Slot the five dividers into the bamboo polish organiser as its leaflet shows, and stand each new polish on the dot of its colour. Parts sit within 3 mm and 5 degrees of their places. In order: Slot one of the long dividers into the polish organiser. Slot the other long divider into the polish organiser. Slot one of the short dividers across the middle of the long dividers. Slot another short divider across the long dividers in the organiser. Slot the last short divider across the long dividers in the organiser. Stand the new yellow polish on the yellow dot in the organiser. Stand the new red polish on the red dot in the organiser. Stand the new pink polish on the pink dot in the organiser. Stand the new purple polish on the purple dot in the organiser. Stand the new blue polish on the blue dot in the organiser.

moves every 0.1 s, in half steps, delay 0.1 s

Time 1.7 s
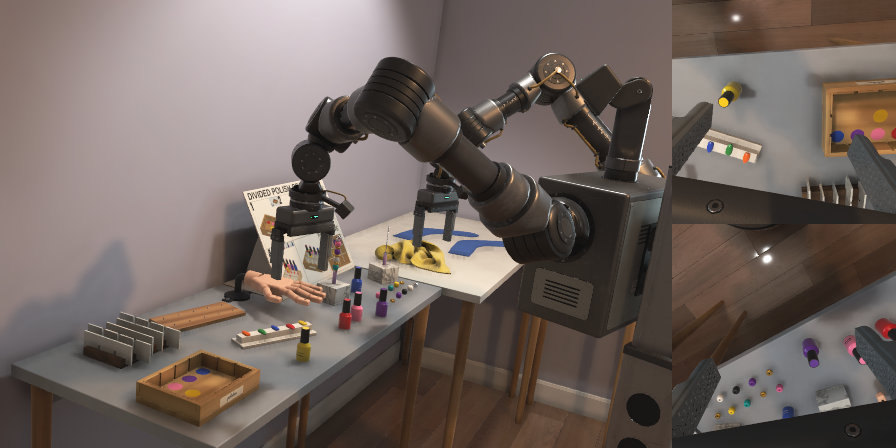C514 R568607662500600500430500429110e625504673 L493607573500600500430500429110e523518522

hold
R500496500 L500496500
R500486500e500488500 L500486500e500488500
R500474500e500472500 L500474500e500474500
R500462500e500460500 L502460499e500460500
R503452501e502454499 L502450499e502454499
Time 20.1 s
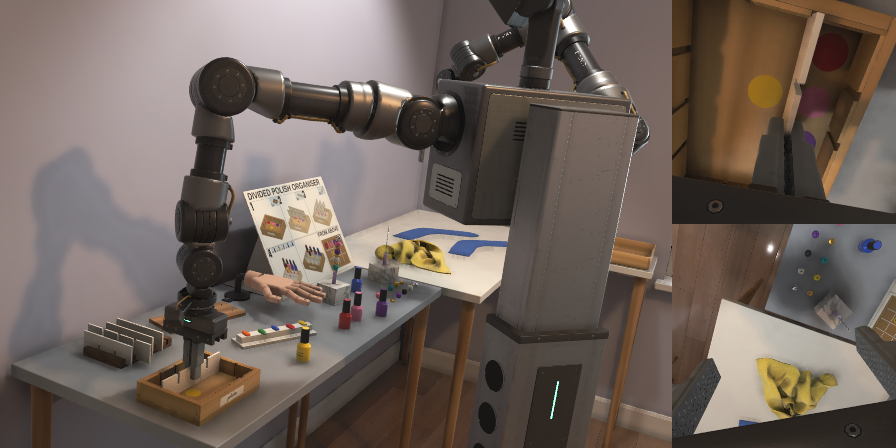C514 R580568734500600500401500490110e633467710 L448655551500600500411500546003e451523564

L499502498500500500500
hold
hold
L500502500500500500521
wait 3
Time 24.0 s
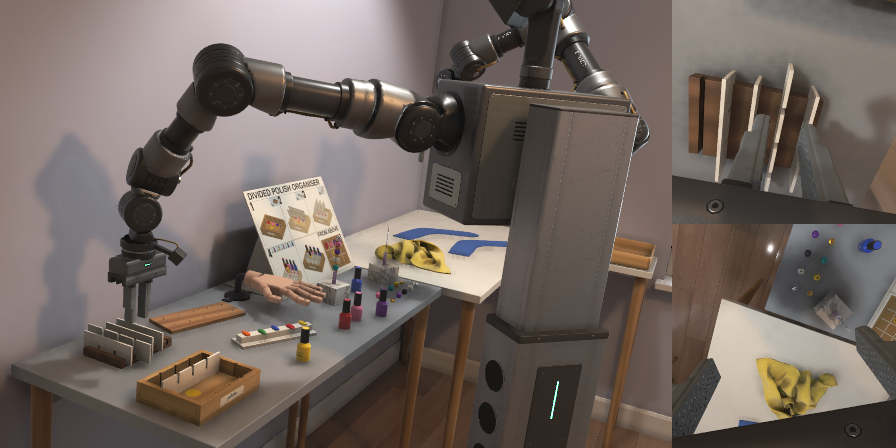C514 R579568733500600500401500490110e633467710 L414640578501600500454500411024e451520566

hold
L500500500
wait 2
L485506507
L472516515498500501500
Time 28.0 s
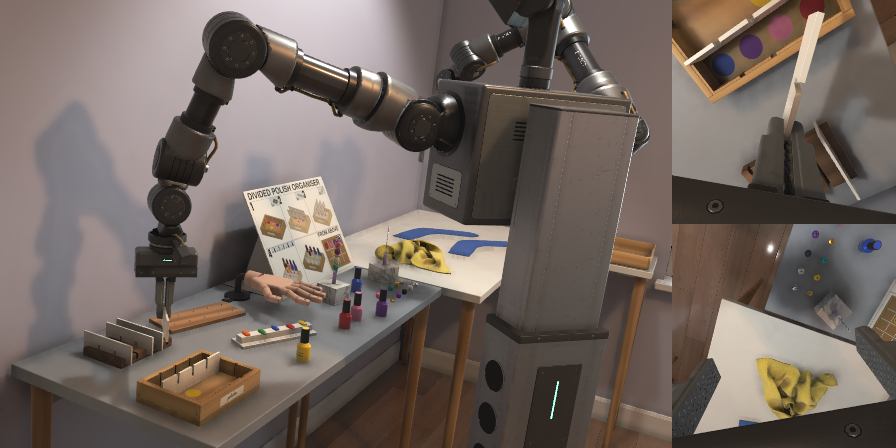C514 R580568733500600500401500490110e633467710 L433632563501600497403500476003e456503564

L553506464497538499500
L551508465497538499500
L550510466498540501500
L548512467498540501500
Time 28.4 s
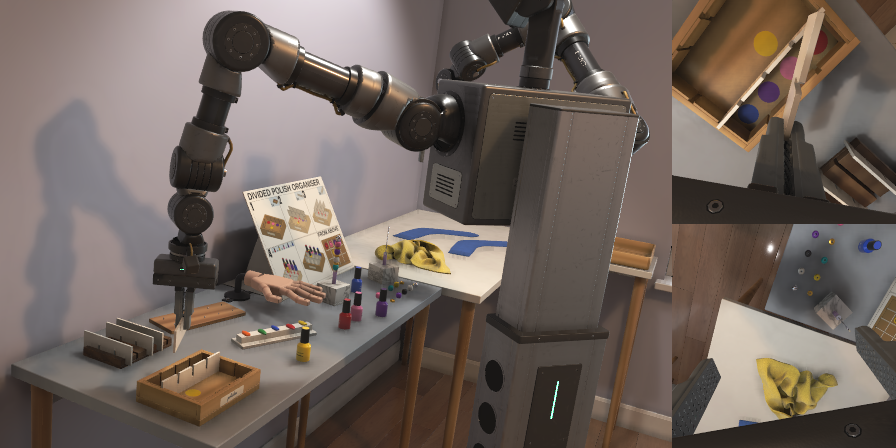C514 R580568733500600500401500490110e633467710 L444634556500600496400500503003e456502564

L547514466497538499500
L546516468499538498500
L538520474500536500500
L529522479500534500500
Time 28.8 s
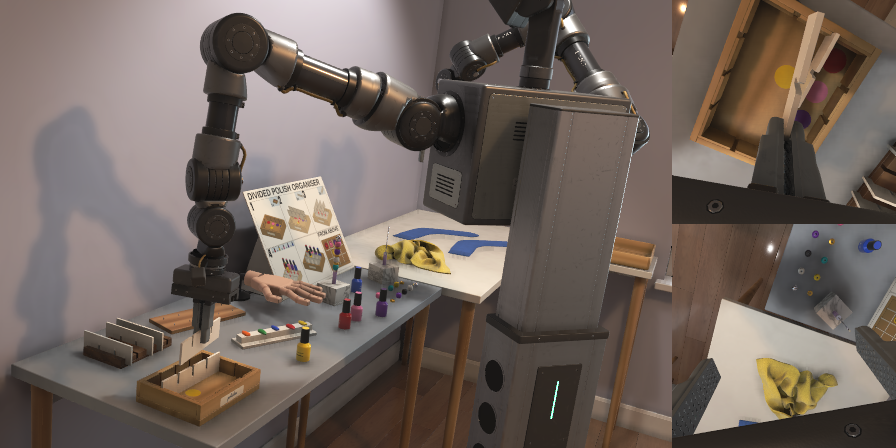C514 R580568733500600500401500490110e633467710 L453637549499600495405500531003e455506564

L522524486500526500500
L512526493500516500500
L505522497500508500500
L500512500
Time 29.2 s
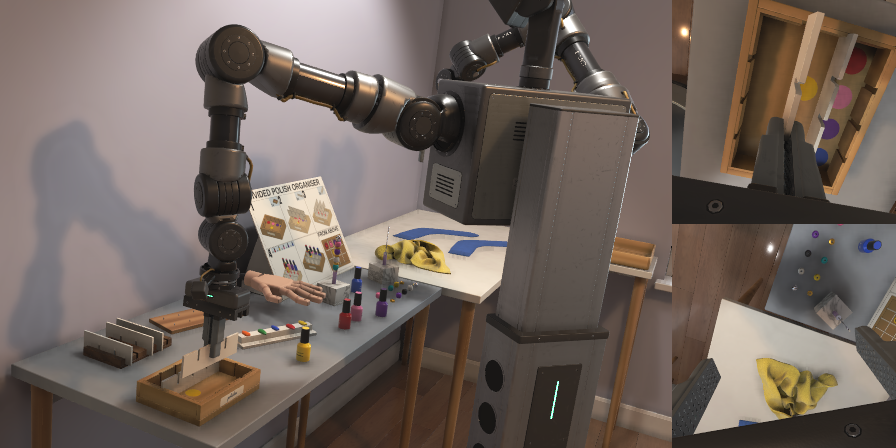C514 R580568733500600500401500490110e633467710 L457642546498600496411500546003e453512563

hold
hold
hold
L501508502498500501500
L501516502
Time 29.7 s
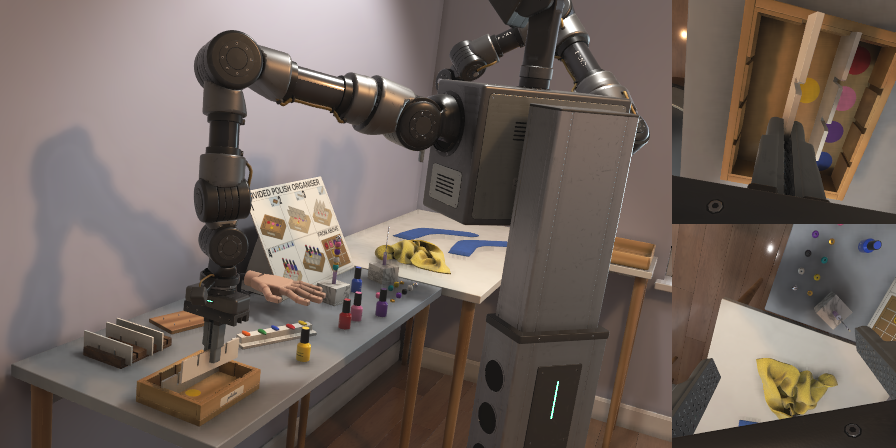C514 R580568733500600500401500490110e633467710 L457643546497600496412500547003e453513563

L501518502
L500514500
L501510502
L501506502
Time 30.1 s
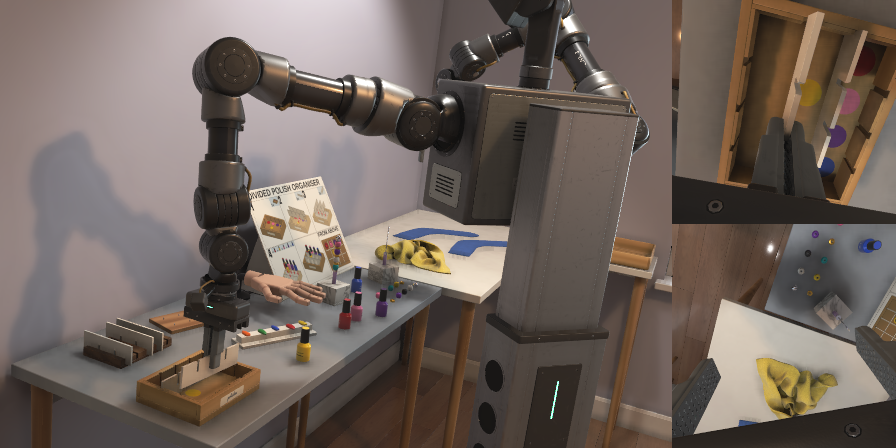C514 R579568733500600500401500490110e633467710 L457647547497600495412500547003e453516563

L502504503
L502504503
L501508502
L501512502502500499500
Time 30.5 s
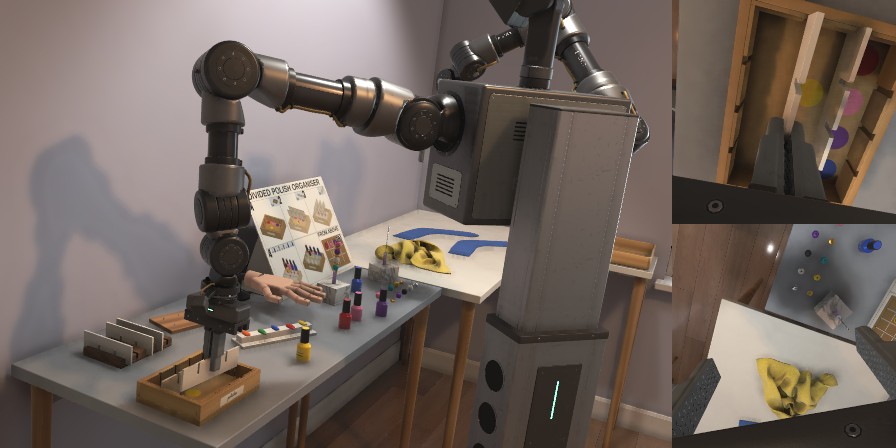C514 R580568733500600500401500490110e633467710 L457648547497600495412500547003e452517563

L502520499505500497500
L502524499508500497500
L500522500506500498500
L500518500503500498500
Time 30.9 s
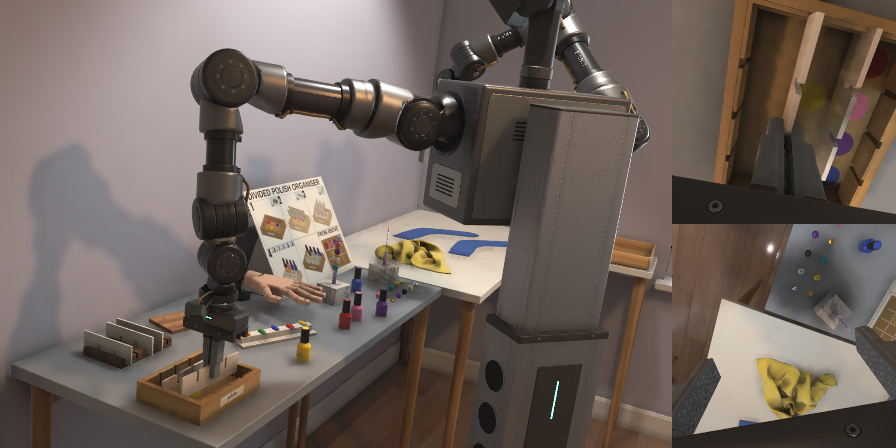C514 R579568733500600500401500490110e633467710 L457652547499600498412499547003e452522563

L500512500
L500508500
hold
hold
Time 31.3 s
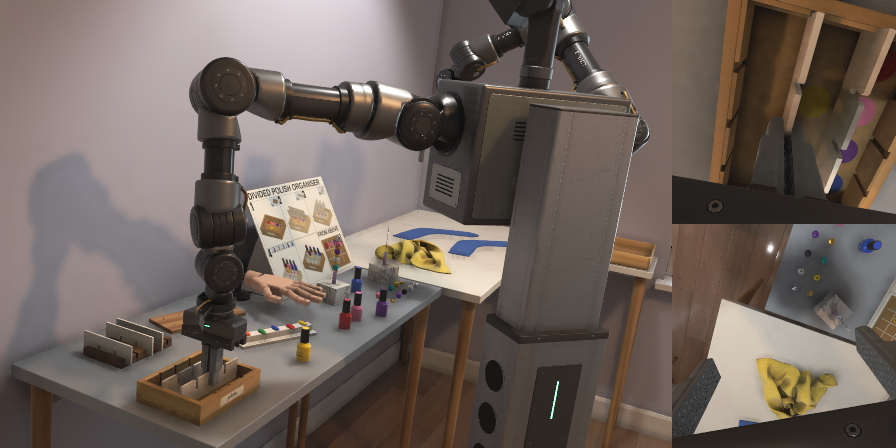C514 R580568734500600500401500490110e633467710 L457654547500600500412500547003e452524563

L500500500500500500521
hold
hold
hold
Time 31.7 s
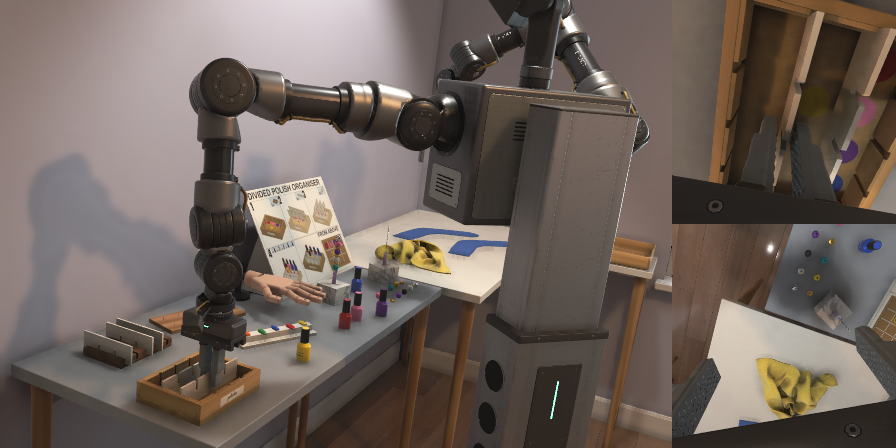C514 R579568733500600500401500490110e633467710 L457654547500600500412500547024e452524563

L500498500
L500482500
L500466500500498500500
L499454503500492500500
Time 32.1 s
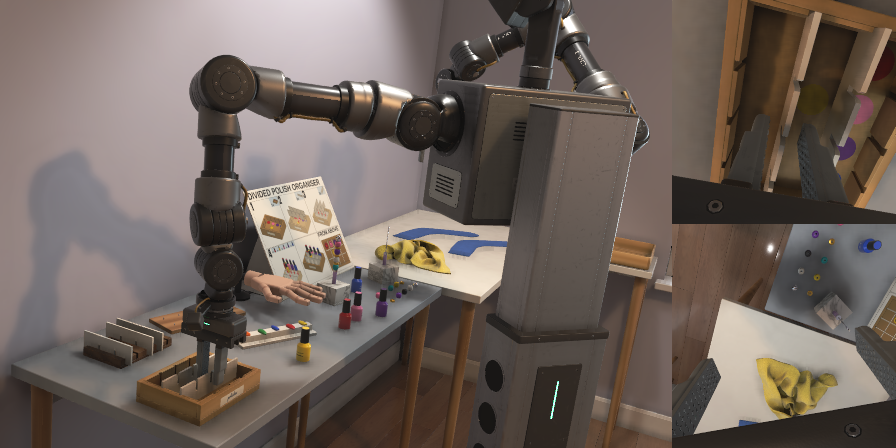C514 R579568733500600500401500490110e633467710 L457650547500600500411500546024e452521563

L494450509500484500500
L486458519500474500500
L477470527500466500500
L470478535500462500500
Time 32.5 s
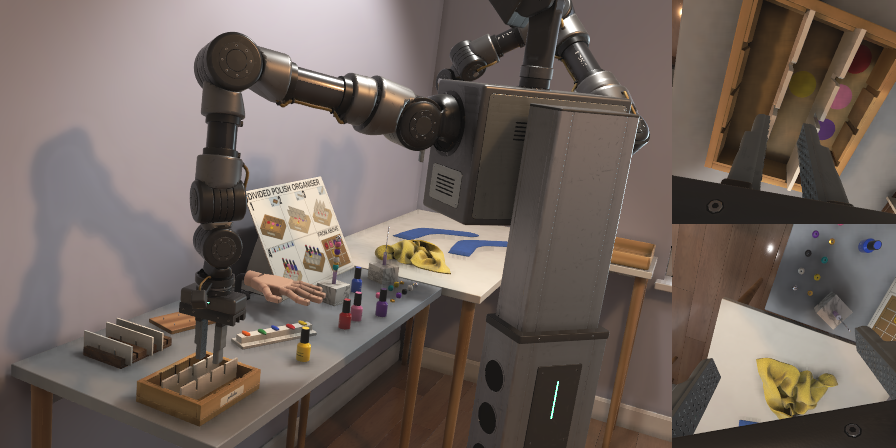C514 R580568733500600500401500490110e633467710 L454643550500600500405500531024e453511563

L465482539500462500500
L465484541500462500500
L463488542500462500500
L461488543500462500500
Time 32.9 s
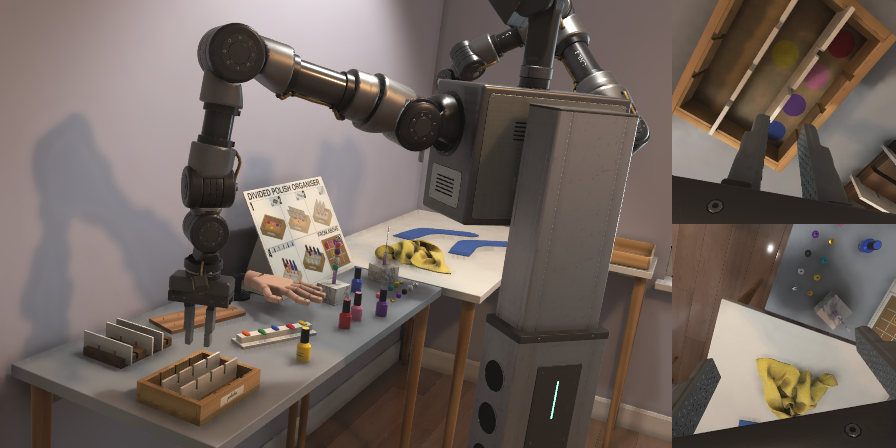C514 R580568733500600500401500490110e633467710 L447639559500600499400500504024e454507563

L462490545500462500500
L462492545500462500500
L462492545500462500500
L461492546500462500500
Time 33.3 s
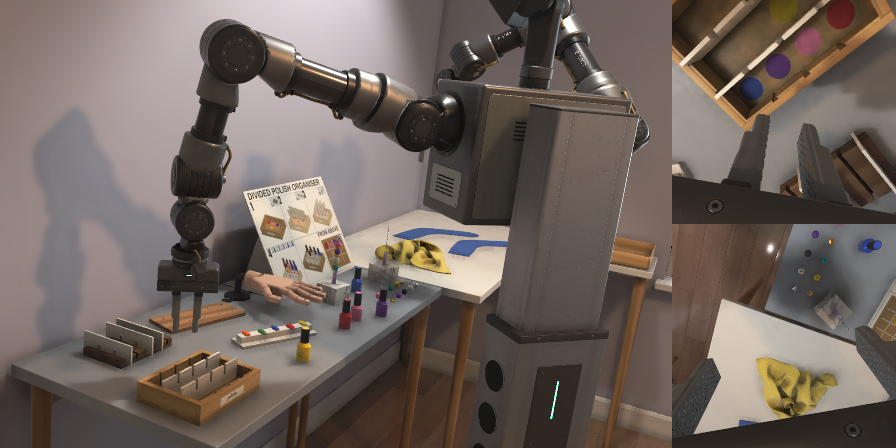C514 R580568733500600500401500490110e633467710 L439638568500600499403500476024e454507564

L462494545500462500500
L461494543500462500500
L461496543500462500500
L462498545500462500500
